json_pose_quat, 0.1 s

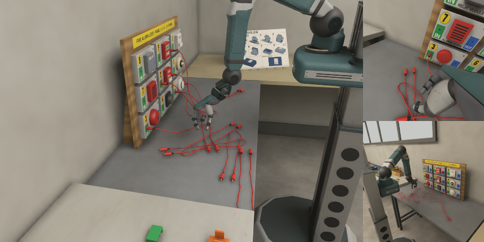R 469 260 898, -9 37 -93, 100 -1 -10, 11, tips 15 28 125, 16 66 125, 7 43 75. Base. Camera 155 1236 1442, 34 -83 -45, -93 -36 -4
{"arm": {"position": [0.469, 0.260, 0.898], "rotation": [0.166, -0.704, -0.684, -0.098], "gripper": 0.011, "thumb": [0.015, 0.028, 0.125], "index": [0.016, 0.066, 0.125], "middle": [0.007, 0.043, 0.075]}, "base": [0.000, 0.000, 0.000]}

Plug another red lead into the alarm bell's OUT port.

{"arm": {"position": [0.455, 0.261, 0.895], "rotation": [0.092, -0.612, -0.784, -0.044], "thumb": [0.015, 0.029, 0.125], "index": [0.015, 0.066, 0.126], "middle": [0.006, 0.044, 0.074]}}
